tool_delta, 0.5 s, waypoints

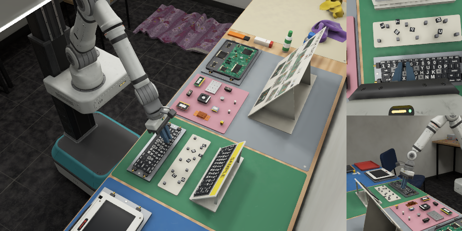R -29 1047 828, 32 93 -18, -49 0 -87, 9. Camera 1085, 0 74 67, 100 1 0

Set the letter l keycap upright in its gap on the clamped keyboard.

R603451539509500478510
